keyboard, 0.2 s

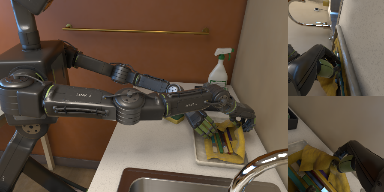R 374 488 694, 20 97 13, 95 -23 23, 0, tips 16 45 122, 22 58 125, 4 55 124, -12 52 122, -27 55 109. L 263 545 714, 70 70 -13, 3 16 99, 4, tips 15 -37 124, 21 -57 125, 4 -57 125, -13 -57 121, -28 -58 109. Base. Camera 1483, 0 46 89, 100 0 0

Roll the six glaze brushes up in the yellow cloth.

L> i1 e1 z17 thumb 0 5 0 index 0 -5 0 middle 0 -6 0 ring 0 -6 0 little 0 -6 0
